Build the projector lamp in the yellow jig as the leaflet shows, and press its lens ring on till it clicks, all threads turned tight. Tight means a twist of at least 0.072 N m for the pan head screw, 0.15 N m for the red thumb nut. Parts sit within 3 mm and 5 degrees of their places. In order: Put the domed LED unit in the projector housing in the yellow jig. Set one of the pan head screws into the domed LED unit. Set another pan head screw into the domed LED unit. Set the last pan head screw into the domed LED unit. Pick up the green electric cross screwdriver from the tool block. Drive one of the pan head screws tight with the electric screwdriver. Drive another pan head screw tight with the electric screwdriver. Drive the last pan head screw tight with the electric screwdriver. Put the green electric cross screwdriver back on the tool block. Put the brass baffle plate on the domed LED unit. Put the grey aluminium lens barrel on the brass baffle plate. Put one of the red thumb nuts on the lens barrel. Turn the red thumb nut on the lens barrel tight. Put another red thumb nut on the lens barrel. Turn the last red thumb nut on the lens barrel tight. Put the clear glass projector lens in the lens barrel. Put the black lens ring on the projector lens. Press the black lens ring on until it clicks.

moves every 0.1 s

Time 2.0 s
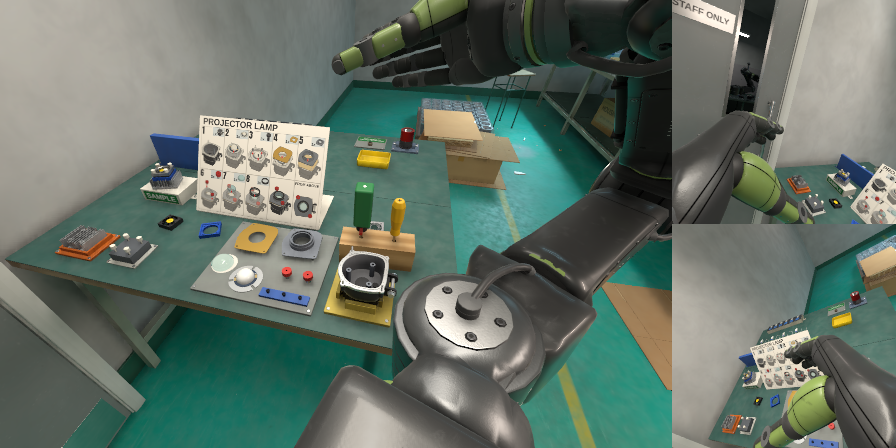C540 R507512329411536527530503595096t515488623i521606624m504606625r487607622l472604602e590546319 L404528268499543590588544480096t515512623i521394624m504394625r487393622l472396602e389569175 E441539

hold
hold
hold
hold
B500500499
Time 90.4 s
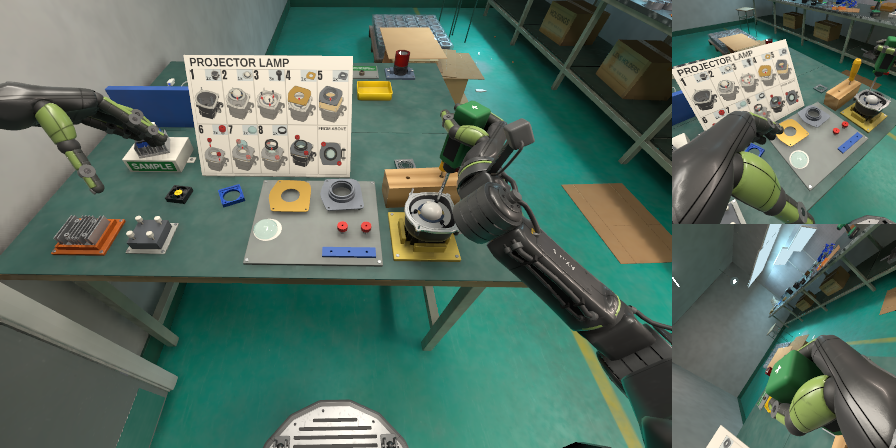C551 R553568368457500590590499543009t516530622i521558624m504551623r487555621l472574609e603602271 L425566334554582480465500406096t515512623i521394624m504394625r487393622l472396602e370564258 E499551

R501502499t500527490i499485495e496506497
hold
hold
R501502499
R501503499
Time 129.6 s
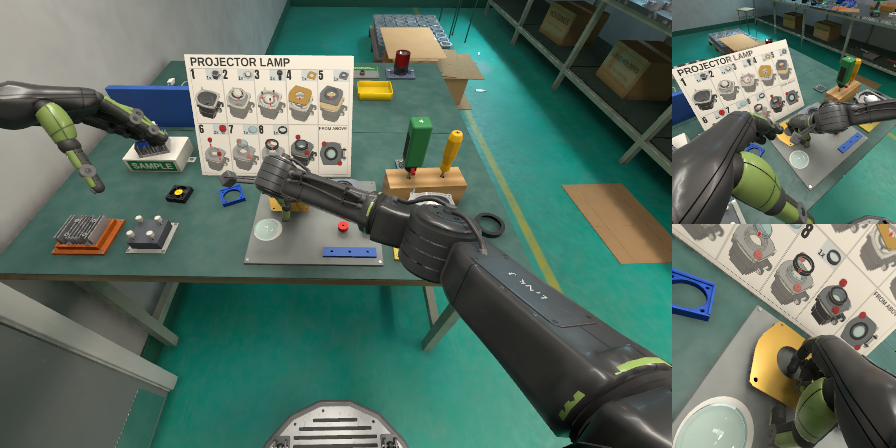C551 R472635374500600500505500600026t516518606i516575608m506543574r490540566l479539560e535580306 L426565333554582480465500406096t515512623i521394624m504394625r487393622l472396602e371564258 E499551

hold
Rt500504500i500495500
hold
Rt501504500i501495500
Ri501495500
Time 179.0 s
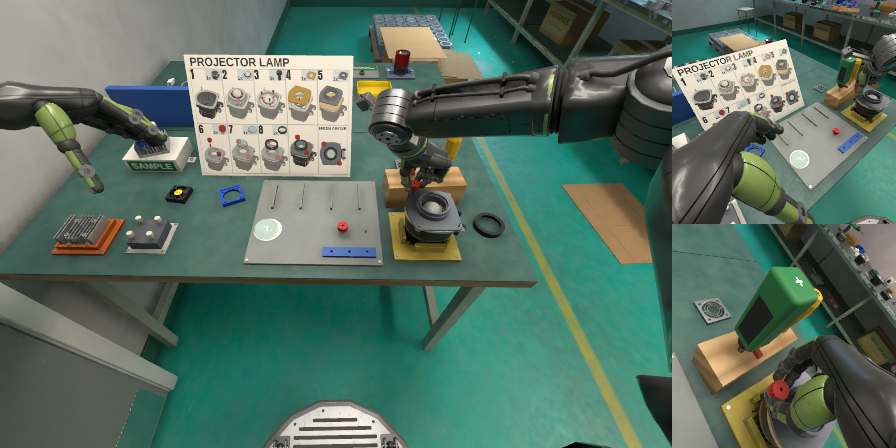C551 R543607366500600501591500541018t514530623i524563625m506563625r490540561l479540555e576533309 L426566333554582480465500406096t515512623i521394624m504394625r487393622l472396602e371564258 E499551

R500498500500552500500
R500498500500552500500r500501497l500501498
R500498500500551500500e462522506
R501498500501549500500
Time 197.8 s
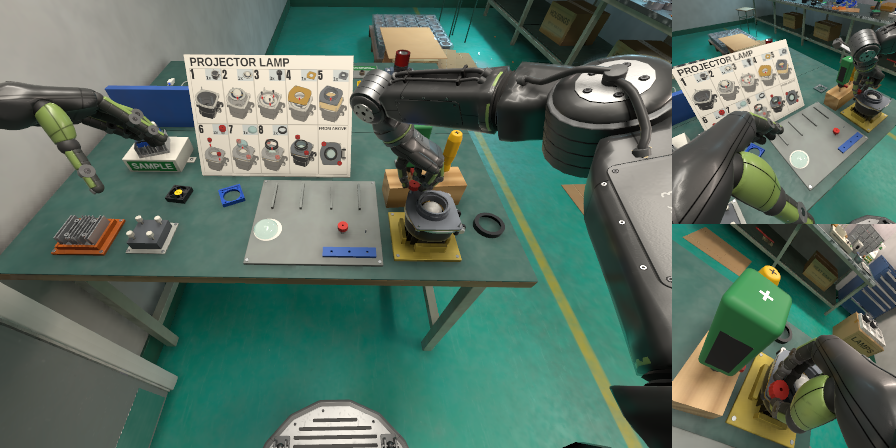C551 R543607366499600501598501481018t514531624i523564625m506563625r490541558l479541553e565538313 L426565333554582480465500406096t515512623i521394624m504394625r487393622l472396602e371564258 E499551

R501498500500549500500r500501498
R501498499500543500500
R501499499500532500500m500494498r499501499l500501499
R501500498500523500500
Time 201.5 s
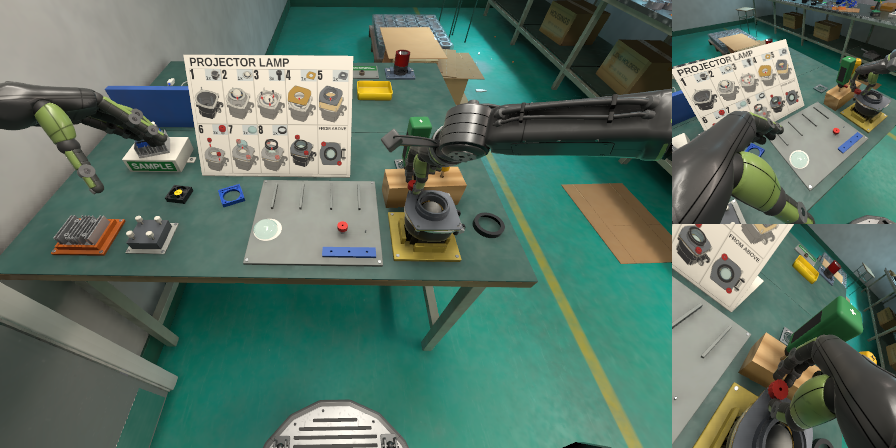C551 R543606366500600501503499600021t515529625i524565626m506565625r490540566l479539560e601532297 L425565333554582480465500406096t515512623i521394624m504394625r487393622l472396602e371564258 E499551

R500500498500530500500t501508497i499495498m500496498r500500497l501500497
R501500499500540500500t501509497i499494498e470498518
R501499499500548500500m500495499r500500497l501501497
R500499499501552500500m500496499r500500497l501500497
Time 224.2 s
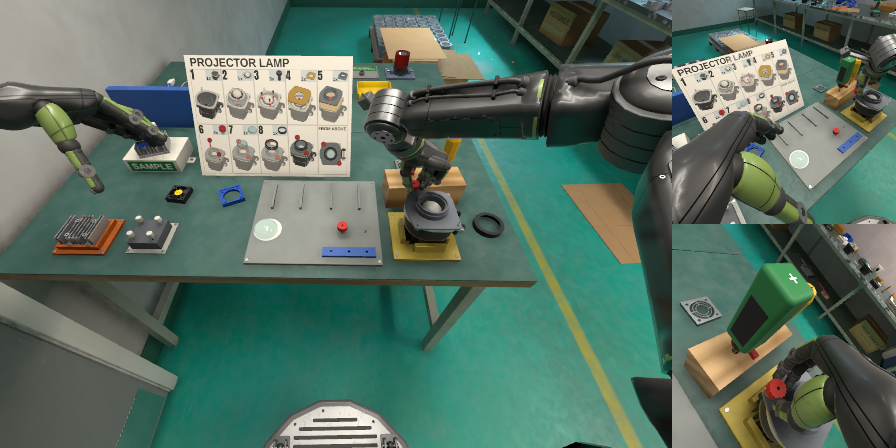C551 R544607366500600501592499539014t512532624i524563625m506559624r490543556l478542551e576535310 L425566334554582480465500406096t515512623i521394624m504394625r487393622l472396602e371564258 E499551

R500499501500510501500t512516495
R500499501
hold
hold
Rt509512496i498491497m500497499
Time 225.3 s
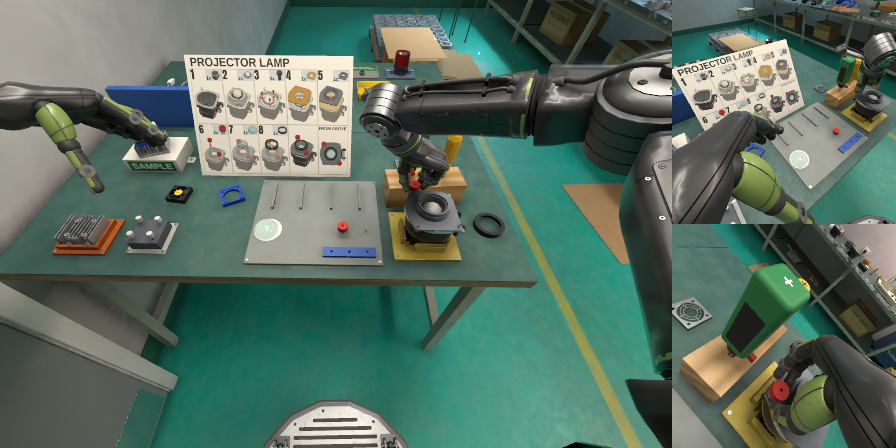C551 R543607366500600500595500530026t512526624i525569625m506566624r490543557l478541552e574536311 L426566333554582480465500406096t515512623i521394624m504394625r487393622l472396602e371564258 E499551

Rt503497501i499501500m500504501r500498506l501498506
Rr500499504l500499503
Rl500500503
Rt500501500r500500502l500500502
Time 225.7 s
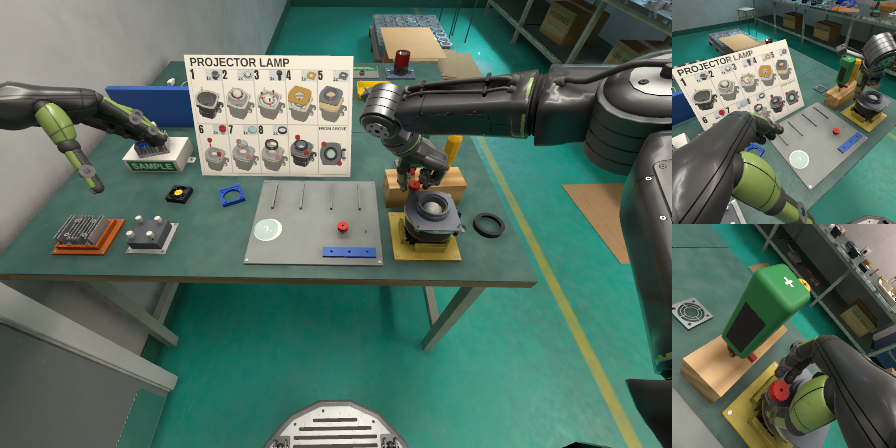C551 R543607366500600501595500531032t515523625i524570625m506570625r490541563l478540557e574536311 L426566333554582480465500406096t515512623i521394624m504394625r487393622l472396602e371564258 E499551

Rr500500502
Rr500500502
R501498499t500498500i500503500m500502500r500500502l501500501
R501491499l501500501
R500483499500498500500i500502500
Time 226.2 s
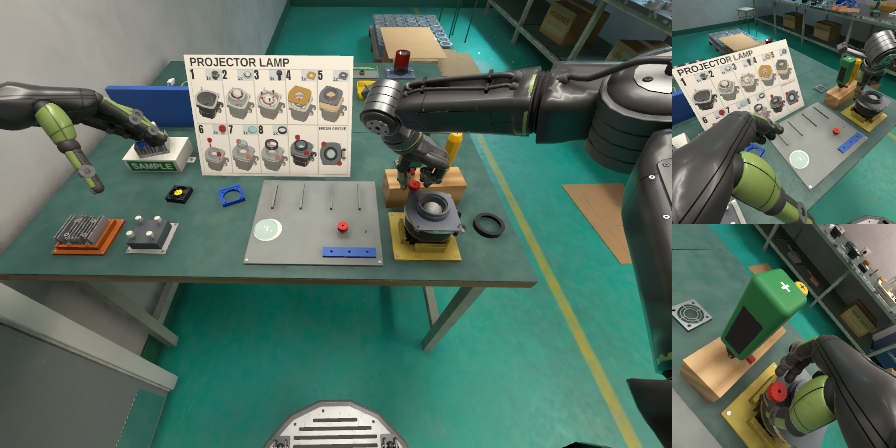C551 R543605366500600501595500531035t515522625i524572625m506572625r490541565l479539559e574536310 L426566333554582480465500406096t515512623i521394624m504394625r487393622l472396602e371564258 E499551

R495478497500489500500r500499501
R488479495500479500500e507481493
R483486494500471500500
R479494493500466500500
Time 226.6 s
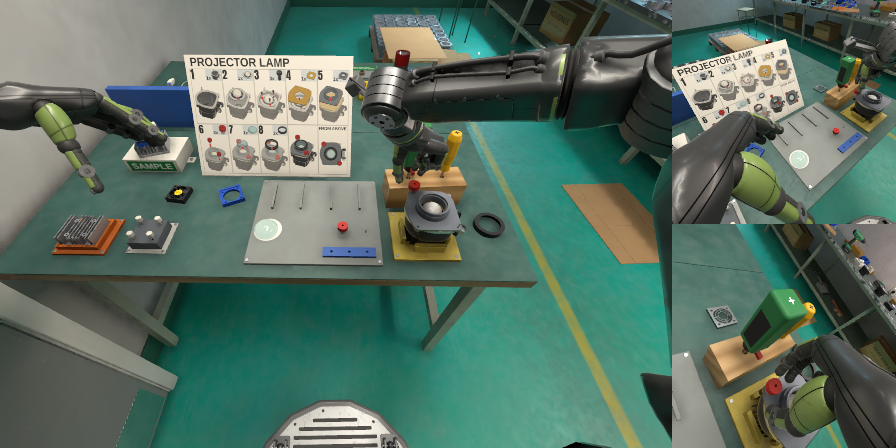C551 R537598365500600501579500561036t515522625i524572625m506572625r490540566l479539559e577529308 L426565333554582480465500406096t515512623i521394624m504394625r487393622l472396602e371564258 E499551

R478500493500464500500
R478502493500463500500
R478504492500463501500e513499495
R478507492500464501500e511501496
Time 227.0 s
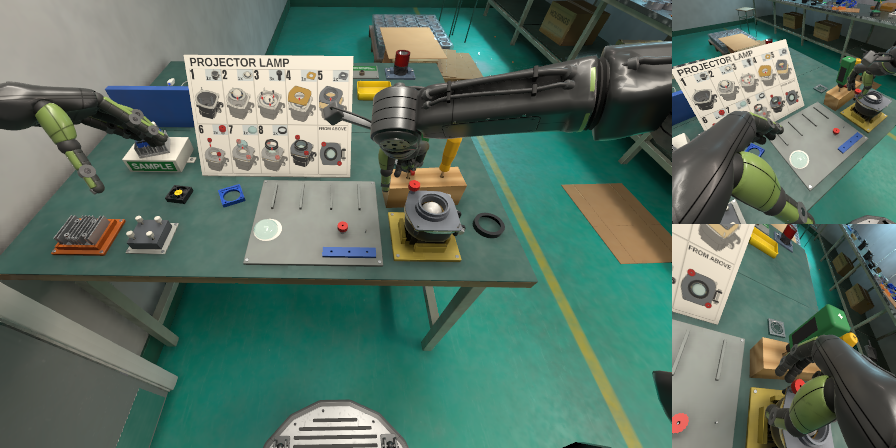C551 R527600362500600501536499593036t515522625i524572625m506572625r490540566l479539559e583529306 L426566333554582480465500406096t515512623i521394624m504394625r487393622l472396602e371564258 E499551

R478510492500464500500e511506497
R478514492500464500500e510512499
R478517492500464501500e510512499
R478520492499463501500e506513501
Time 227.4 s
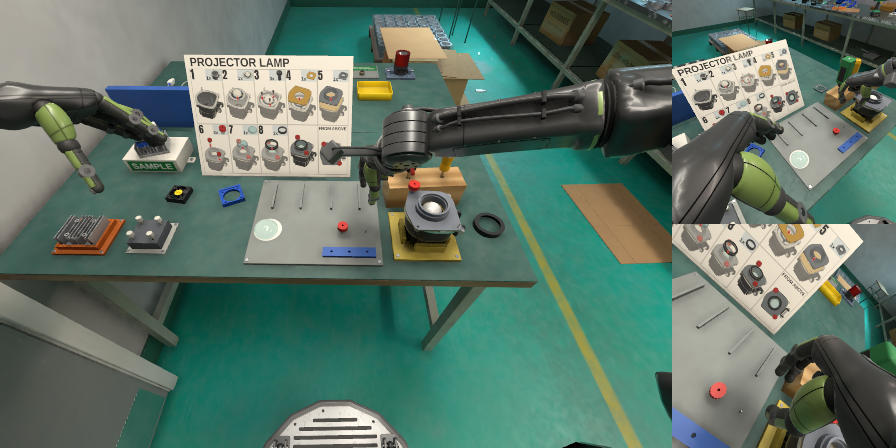C551 R517606359501600501482499598036t515522625i524572625m506572625r490540566l479539559e587532305 L426565333554582480465500406096t515512623i521394624m504394625r487393622l472396602e371564258 E499551

R479522492499463500500e503514502
R479522492500464500500e498514504
R480521492500467501500e494511505
R482519494500470501500
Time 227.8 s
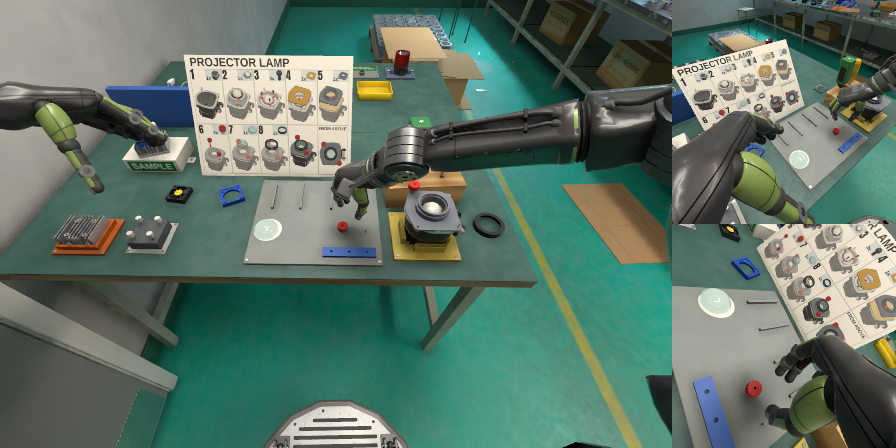C551 R508616356501600501436500577036t515522625i524572625m506572625r490540566l479539559e587537306 L426566333554582480465500406096t515512623i521394624m504394625r487393622l472396602e371564258 E499551

R489518496500479501500
R494515497500489500500
R499509498500496500500
hold
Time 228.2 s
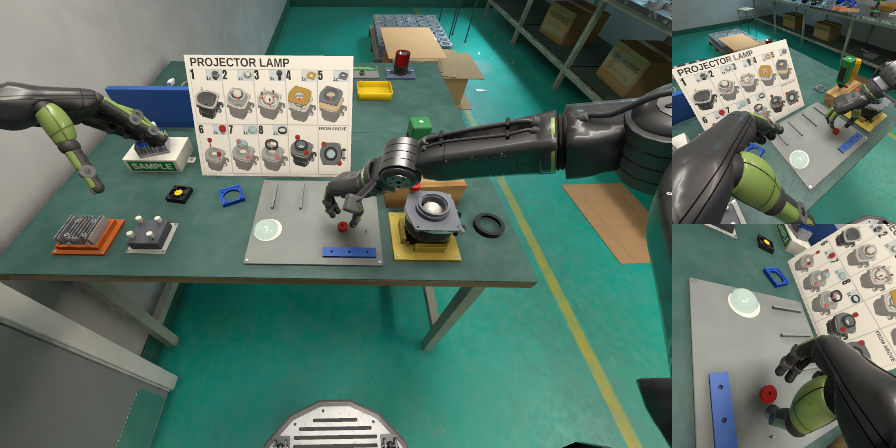C551 R505621356501600501425500566036t515522625i524572625m506572625r490540566l479539559e584541308 L426566333554582480465500406096t515512623i521394624m504394625r487393622l472396602e371564258 E499551

hold
hold
R501505500
R500511501501500501500
R500514500
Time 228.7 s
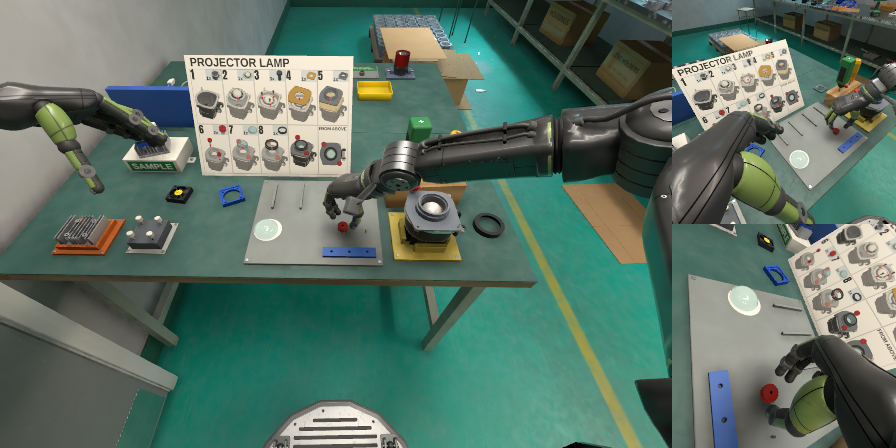C551 R505624356500600501425499566036t515522625i524572625m506572625r490540566l479539559e584543308 L426566333554582480465500406096t515512623i521394624m504394625r487393622l472396602e371564258 E499551

R501513499
R501510498
R501507499
hold
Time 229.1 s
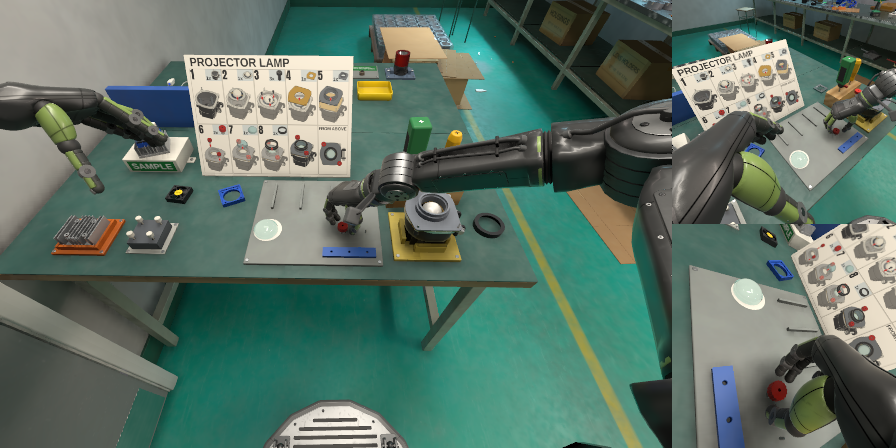C551 R505629356500600502425499566036t515522625i524572625m506572625r490540566l479539559e584546309 L426566333554582480465500406096t515512623i521394624m504394625r487393622l472396602e371564258 E499551

hold
R500499499
hold
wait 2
Rt500506500i500495500m500495500
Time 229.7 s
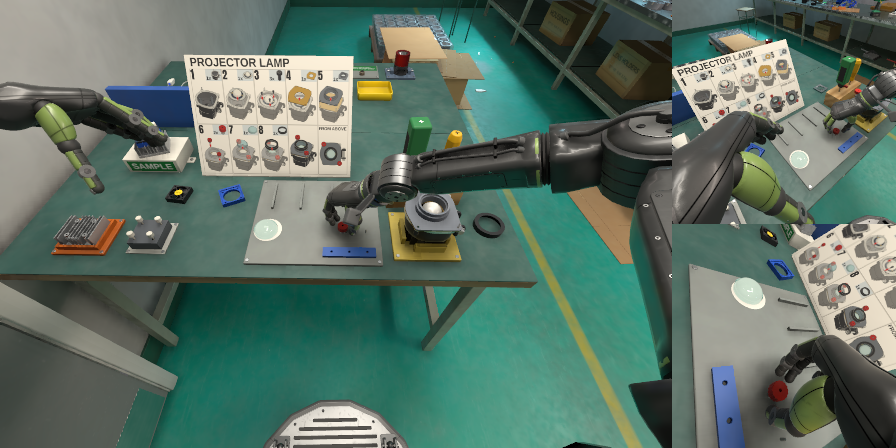C551 R505629356500600502425499566035t515522625i524572625m506572625r490540566l479539559e583547309 L426566333554582480465500406096t515512623i521394624m504394625r487393622l472396602e371564258 E499551

hold
Ri500495500m500495500
Rt500505500i500495500m500495500
Rt500502500i500499500m500499500
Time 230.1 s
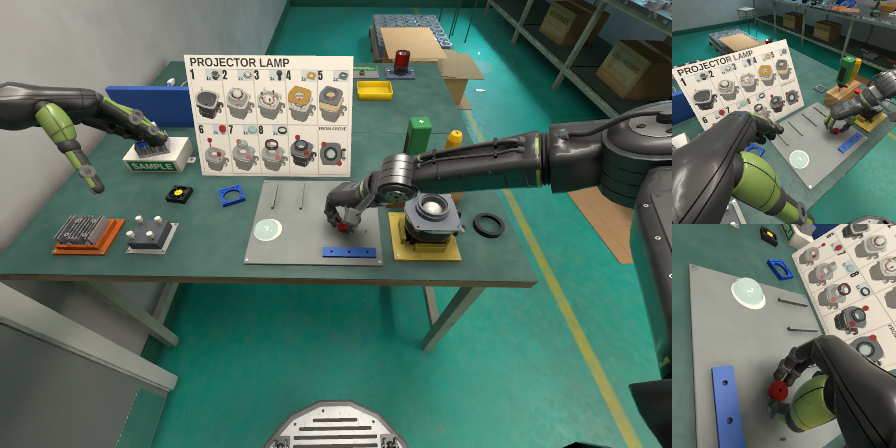C551 R505629356500600502425499566022t515529625i524565625m506565626r490540566l479539559e583547309 L426566333554582480465500406096t515512623i521394624m504394625r487393622l472396602e371564258 E499551

Rt500506498i500497499m500497498r500500499l500500499
Rt500502499m500498499r500501500l500500501
Rt500505498i500496499m500496499r500500499l500500499
Rt501509498i499495499m500495499r500500497l500500497
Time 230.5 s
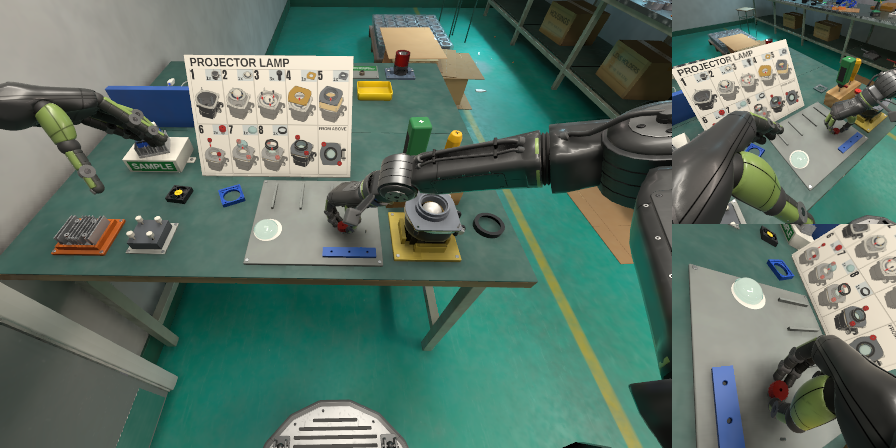C551 R505629356500600502425499566019t515530624i524564625m506564625r490540565l479539559e583547309 L426566333554582480465500406096t515512623i521394624m504394625r487393622l472396602e371564258 E499551

Rt501511497i499495499m500495498l501500497
R501495499r500500497l501501497e499495500
R501488499r500500497l501501498e500489499
R504479498500497500500t501509498l500500498
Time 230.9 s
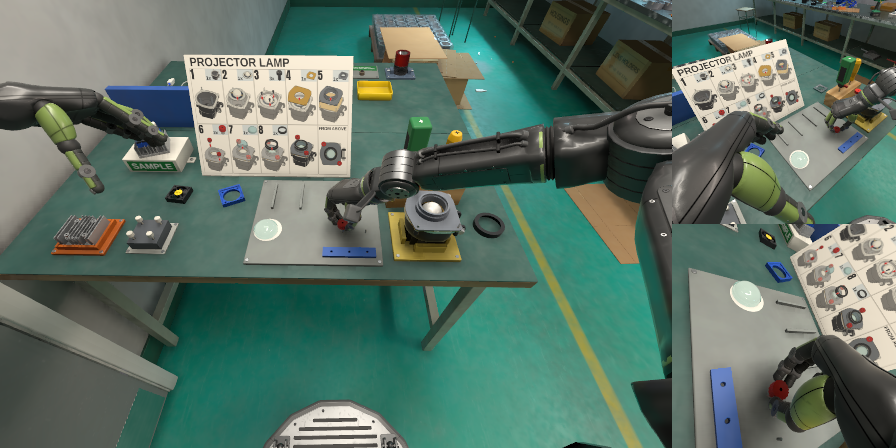C551 R505626356500600502425499566018t515531624i524564625m506564625r490540561l479540555e583544309 L426566333554582480465500406096t515512623i521394624m504394625r487393622l472396602e371564258 E499551

R510471497500489500500i499495499r500500497l500500498
R514470496500482500500e519494491
R516476495500478500500m500495499r500501497l500501498e525516490
R518483495500475500500e525532490
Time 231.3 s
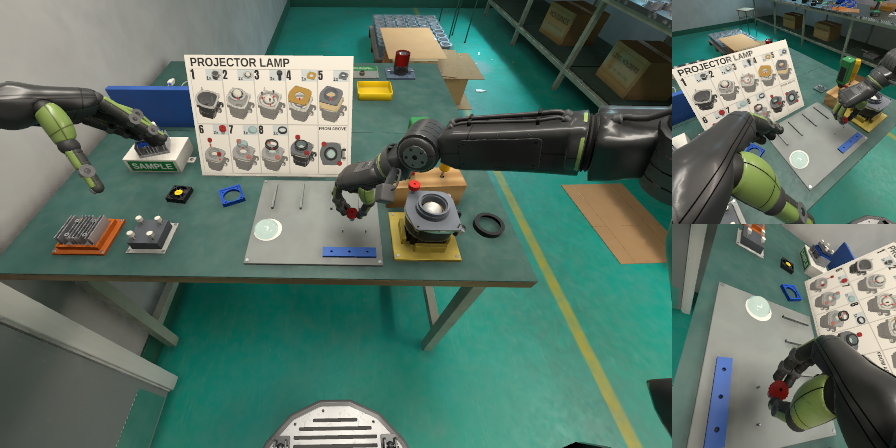C551 R511615355500600502410499544018t515531624i523564625m506564625r490540558l479541553e591543305 L426565333554582480465500406096t515512623i521394624m504394625r487393622l472396602e371564258 E499551

R520484495500472500500e519535491 Le500501500
R524480494500466500500r500501499l500501498e512527493
R528477493500460500500e503513498
R530476492500458500500
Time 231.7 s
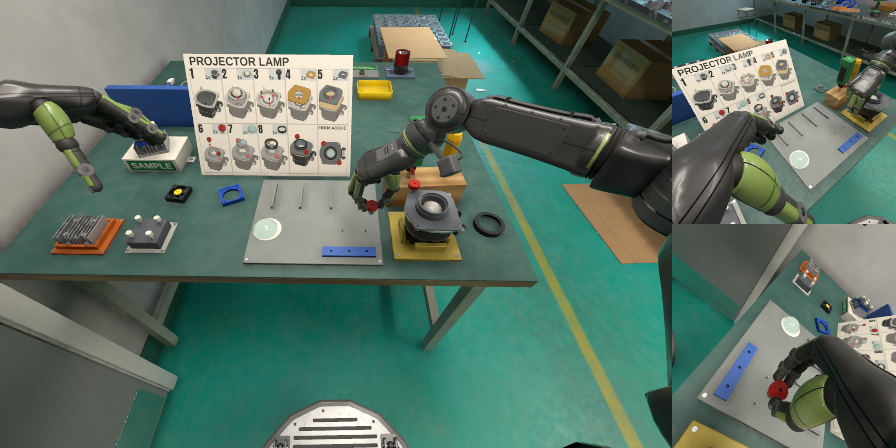C551 R521606352499600502400499493018t515531624i523564625m506564625r490541557l478542551e597553302 L425565333554582480465500406096t515512623i521394624m504394625r487393622l472396602e371563258 E499551

R530478492500458500500r499501499
R530482493500458500500
R530488493500457499500e481493511
R530494492500458499500e481490511
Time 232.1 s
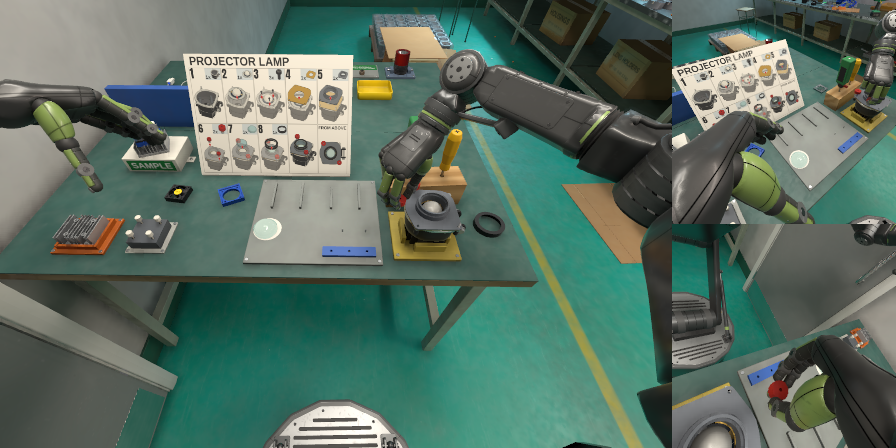C551 R533600349497600502423499436018t515531624i523564625m506564625r490542556l478542551e592553305 L425565333554582480465500406096t515512623i521394624m504394625r487393622l472396602e371564258 E499551

R530497492500458499500e482492509
R530500493500458498500e483495508
R530500493500458498500e486491505
R530499493500458498500e489482504
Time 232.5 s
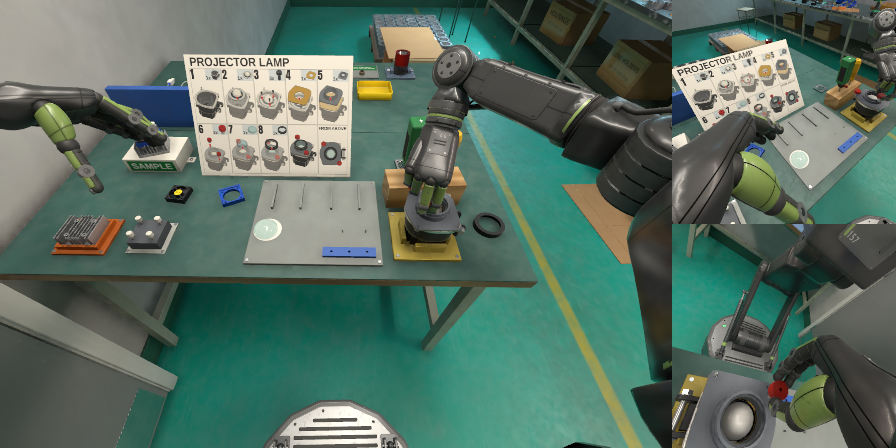C551 R546600346497600501474500404018t515531624i523564625m506564625r490542556l478542551e587549307 L426565333554582480465500406096t515512623i521394624m504394625r487393622l472396602e371563258 E499551

R531499493501458498500e494475501
R531499493501458498500e498472498
R530500493500460499500e503480496
R526498494500465499500e506486495
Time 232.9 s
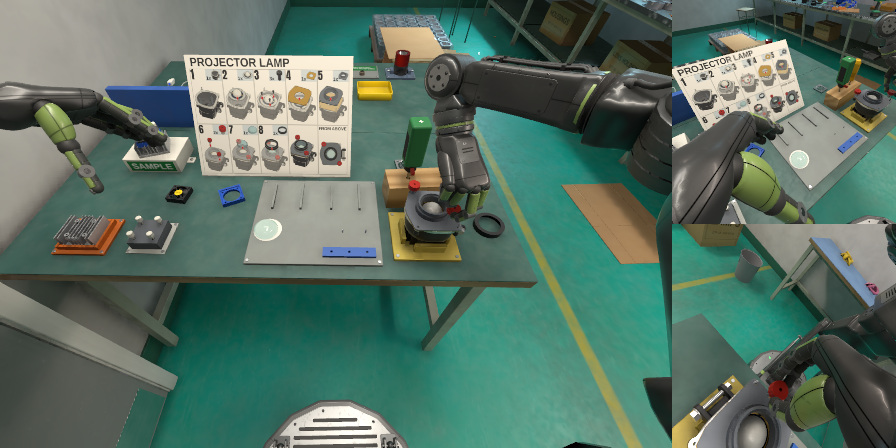C551 R558600343498600500533501405018t515531624i523564625m506564625r490542556l478542551e587540307 L426566333554582480465500406096t515512623i521394624m504394625r487393622l472396602e371564258 E499551

R521500495500472499500e505486495
R514504496500481499500e503491497
R508506497500490500500e502498499
R504505498500496500500
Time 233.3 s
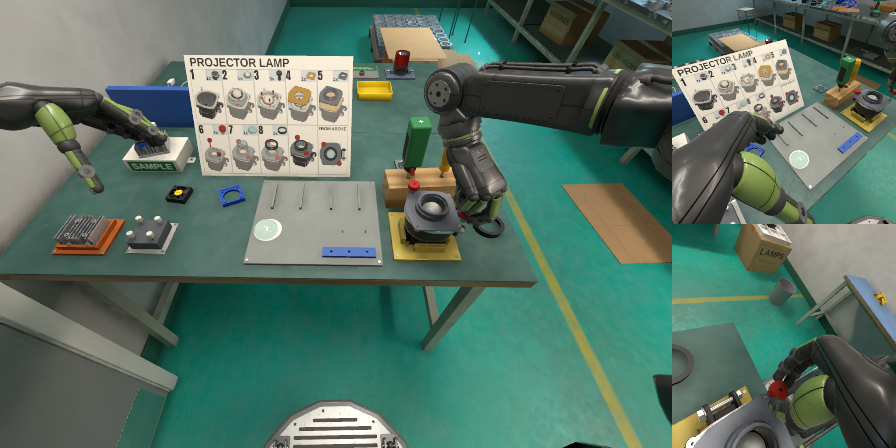C551 R563602342499600500555501416018t515531624i523564625m506564625r490542556l478542551e590536305 L425566333554582480465500406096t515512623i521394624m504394625r487393622l472396602e371564258 E499551

hold
hold
R498501498
R496504498
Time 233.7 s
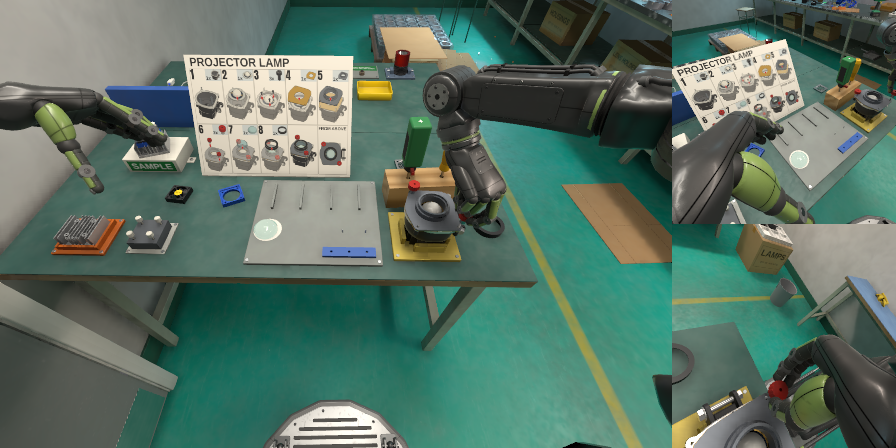C551 R562603341499600500555501416018t515531624i523564625m506564625r490542556l478542551e589537305 L425566333554582480465500406096t515512623i521394624m504394625r487393622l472396602e371564258 E499551

R498507498
R500507499
R501505499
R501503499
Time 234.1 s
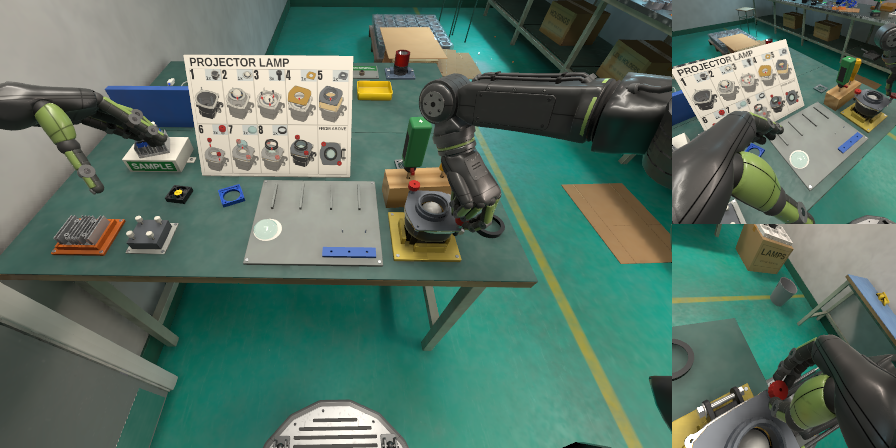C551 R562606341499600500555501416018t515531624i523564625m506564625r490542556l478542551e589538305 L426566333554582480465500406096t515512623i521394624m504394625r487393622l472396602e371564258 E499551

hold
R501500499
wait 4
R500500499
hold
hold
R500499499500507500500
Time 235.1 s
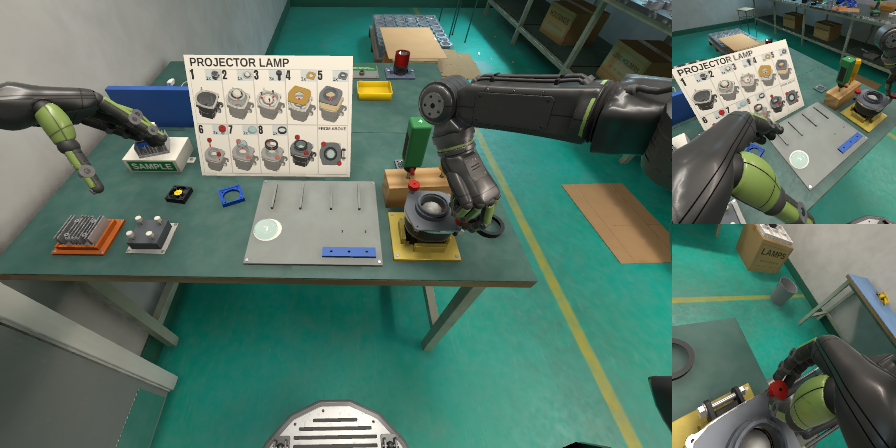C551 R562606342500600500554501416018t516531624i524564625m506563625r490542556l478542551e589539306 L425566333554582480465500406096t515512623i521394624m504394625r487393622l472396602e370564258 E499551

R500499499500516500500
R500499498501527500500
R501499498501536500500e507504497
R501499498500545500500
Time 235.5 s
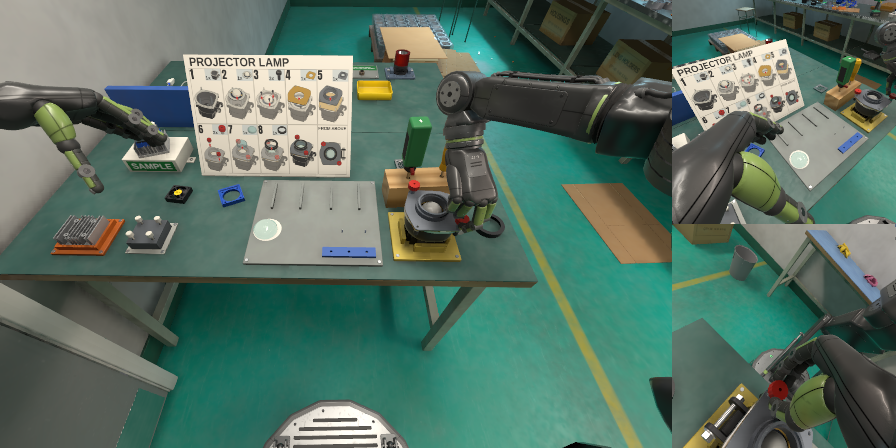C551 R562606341500600501512501401018t516531624i524564625m506563625r490542556l478542551e591540305 L425565333554582480465500406096t515512623i521394624m504394625r487393622l472396602e370564257 E499551

R501499498500551500500e519506490
R501500498500554501500
R501500498501554500500t499510497i500496499r500501500e531503480
R501500497500554500500e534498474
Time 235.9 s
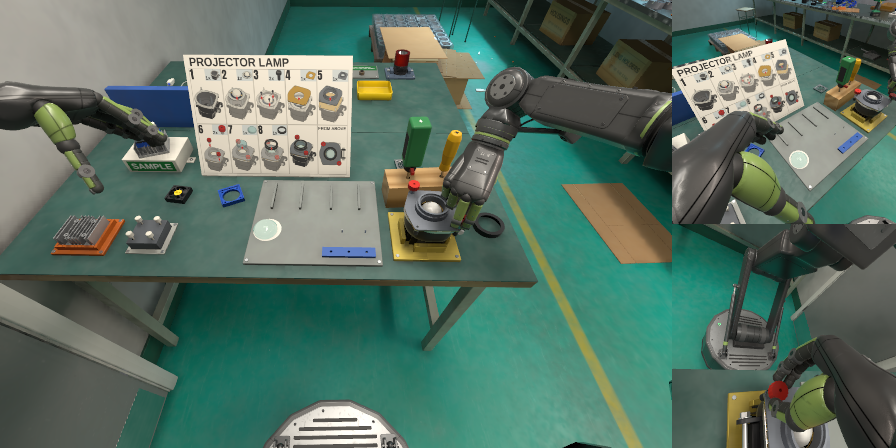C551 R562606342500600501438501422018t514530624i524563625m506563625r490543556l478542551e601542299 L425565333554582480465500406096t515512623i521394624m504394625r487393622l472396602e370564257 E499551

R500500497500555500500
R500500498501555500500
R501500498501555500500t503511497i499498499e534497462
R501500498501555500500
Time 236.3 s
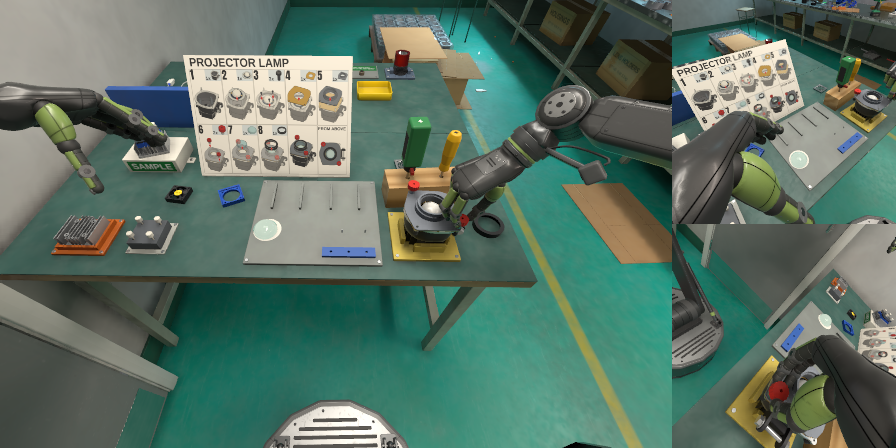C551 R562606342500600501400500492018t513530624i524562625m506563625r490543556l478542551e616541284 L425565333554582480465500406096t515512623i521394624m504394625r487393622l472396602e370564258 E499551

R500500498501554500500e524491463
R500500498501547500500
R501500498500539499500
R501501499500535499500t504510498
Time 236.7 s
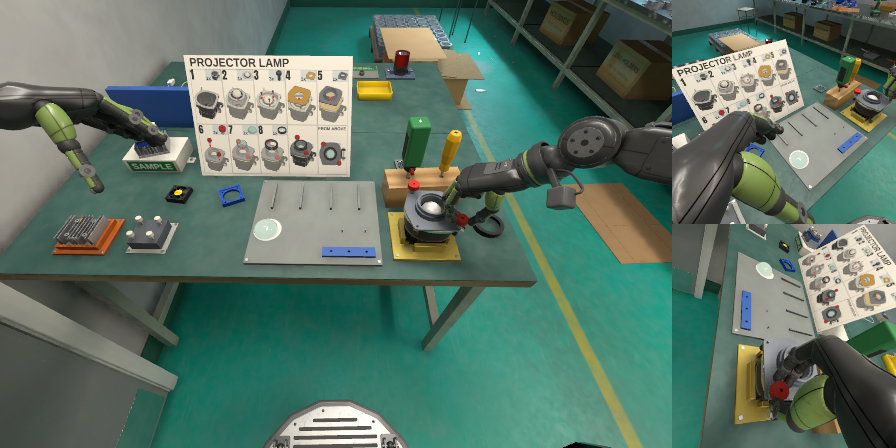C551 R563606342500600500417500555018t514531624i524563625m506564625r490543556l478542551e624537272 L425565334554582480465500406096t515512623i521394624m504394625r487393622l472396602e370564258 E499551

R501501499501533499500
R501500498501530499500e501492494
R500500498501529499500e502500496
R500501499500530499500e503508499
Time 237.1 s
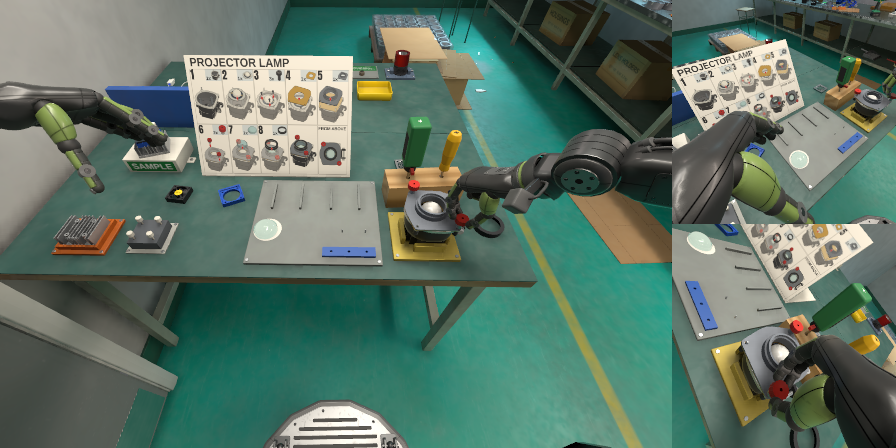C551 R562606341500600501449499586018t515531624i524563625m506564625r490543556l478542551e625534268 L425565334554582480465500406096t515512623i521394624m504394625r487393622l472396602e370564258 E499551

R501501499500534500500e501515504
R501500499501538500500e499519509
R501500500501542499500e495518517
R501500500501548499500
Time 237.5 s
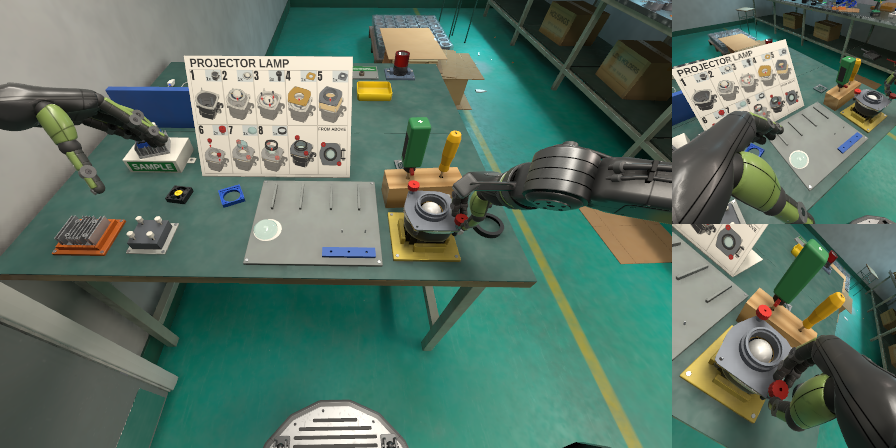C551 R563607341499600501504500600018t516531624i524564625m506563625r490543556l478542551e624542272 L425566334554582480465500406096t515512623i521394624m504394625r487393622l472396602e370564258 E499551

R501499501501553499500
R501499501501555499500
R501500501500556499500e461492545
R501500500500556499500
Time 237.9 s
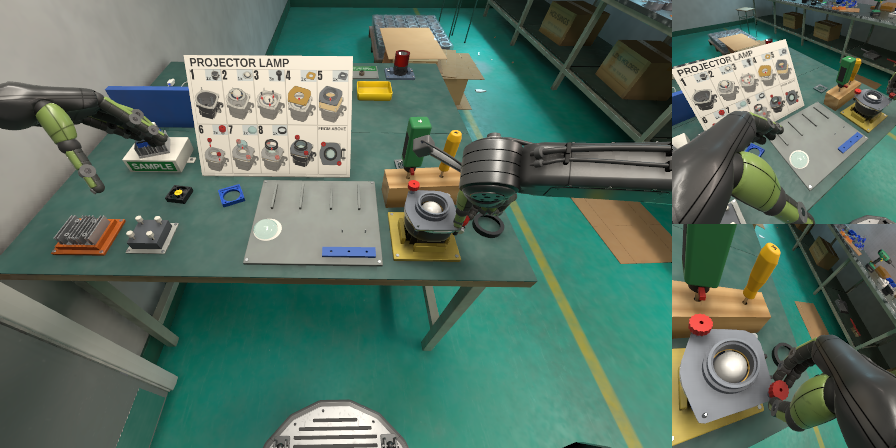C551 R563606342499600501575500566018t515531624i524563625m506563625r490543556l478542551e612540289 L425565334554582480465500406096t515512623i521394624m504394625r487393622l472396602e371564258 E499551

R501499500500555498500e461496535
R501500499500555499500e462492529
R502500499500555499500e460481524
R502499499499556499500e463478518
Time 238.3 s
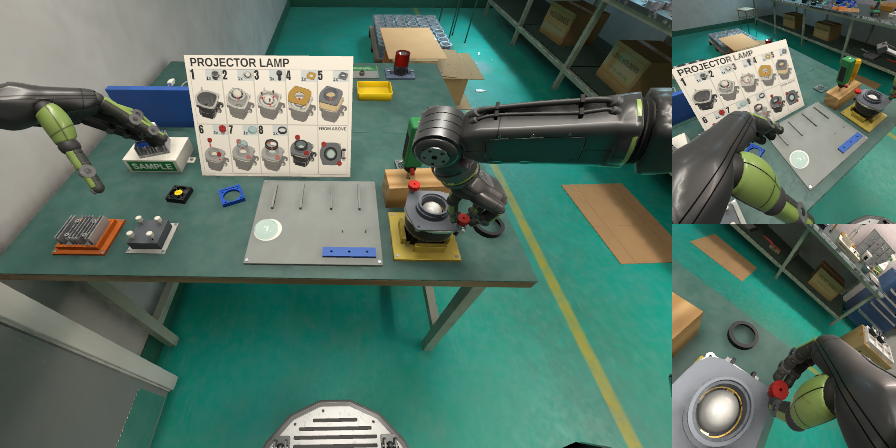C551 R563607341500600502600500491018t515531624i524563625m506563625r490543556l478542551e597536301 L426566334554582480465500406096t515512623i521394624m504394625r487393622l472396602e371564258 E499551

R502499499500551499500e472488513
R502500498499539499500e474482508
R502500498499528500500e464464505
R502499499500519500500e465464502
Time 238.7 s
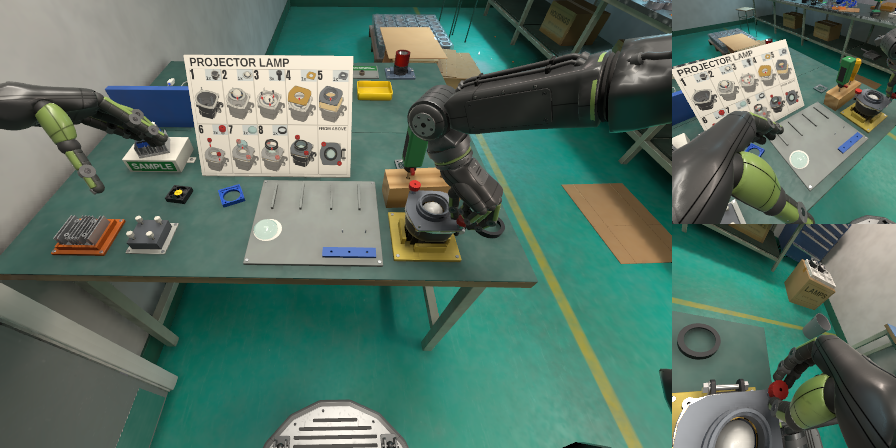C551 R562607341500600501581500441018t516531624i524563625m506563625r490543556l478542551e584526304 L426566333554582480465500406096t515512623i521394624m504394625r487393622l472396602e371564258 E499551

R502499499501509500500
R502499499500502500500
hold
hold
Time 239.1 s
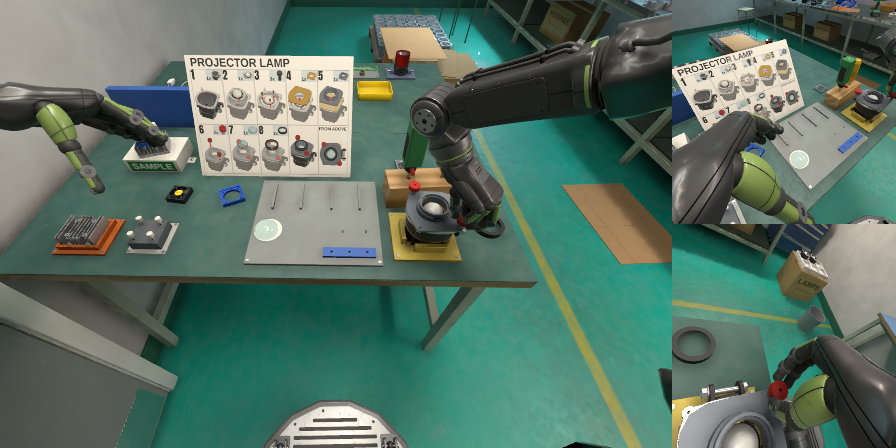C551 R563607342500600501578501438018t516531624i524563625m506563625r490543556l478542551e580522304 L426566333554582480465500406096t515512623i521394624m504394625r487393622l472396602e371564258 E499551

hold
hold
R500499499499499500500t501505499i500498500m500498499
R499498499499496501500t500499500i500499500m500499500
R499499499499489501500t500498500i500502500m500502500e504502499
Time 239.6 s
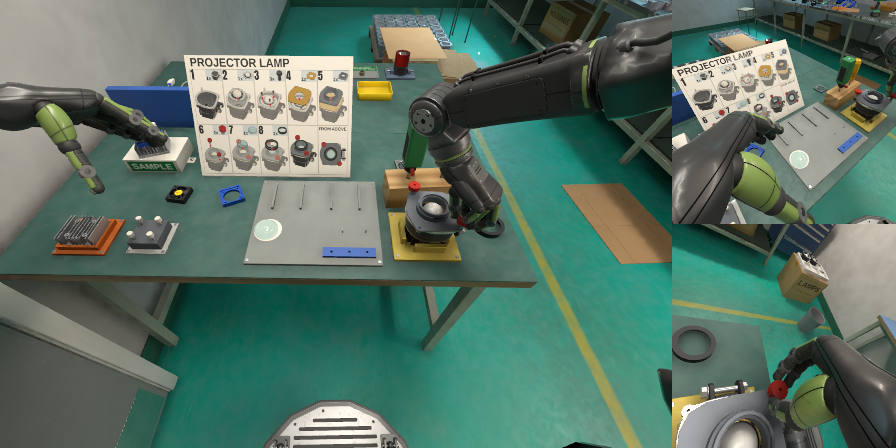C551 R562607341500600500580500440019t516530624i524564625m506564625r490543556l478542551e579522304 L426566333554582480465500406096t515512623i521394624m504394625r487393622l472396602e371564258 E499551

R500499499500481501500t500495500i500504500m500504500
R501499499500470501500m500504500e514502495
R501499499500459500500t500497500i500503500m500503500e524506492
R501500499500450500500t500498500i500501500m500502500r500499502l500499502e532510489
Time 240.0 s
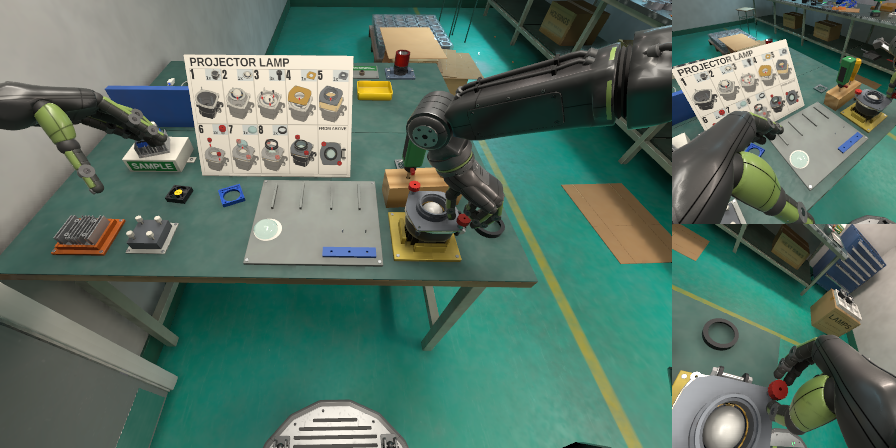C551 R562606341500600500598500479027t516526624i524568625m506568625r490543556l478542551e586523302 L426565333554582480465500406096t515512623i521394624m504394625r487393622l472396602e371564258 E499551

R501500499501445501500t499499500r500497504l500499503e540514484
R501499500501443501500r500498506l501498506e544514478
R502499500501442500500r500499503l501499503e546516472
R501499499501442500500i500501500r500500502l500500502e549521465
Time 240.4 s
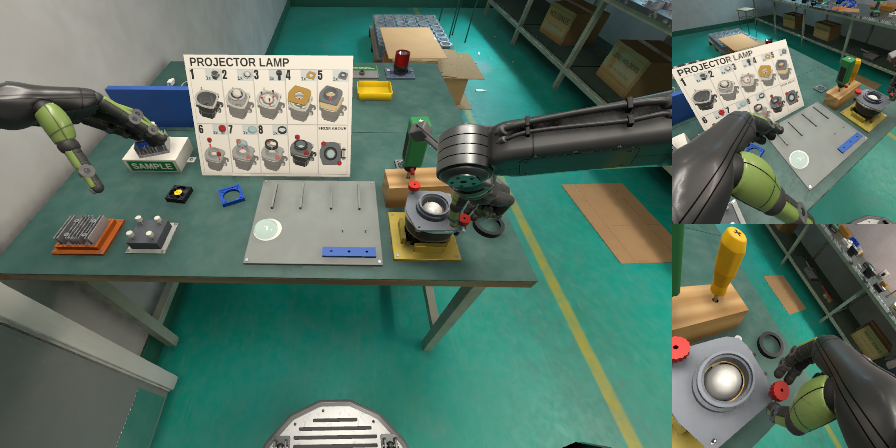C551 R563606341500600500581500559029t515525624i524569625m506569625r490540562l479540556e604528293 L426565333554582480465500406096t515512623i521394624m504394625r487393622l472396602e371564258 E499551

R501500499500443500500r500500502l500500502
R502500499500444500500
R502499499500445500500r500500502
R502500499500451500500r500500502l500500502
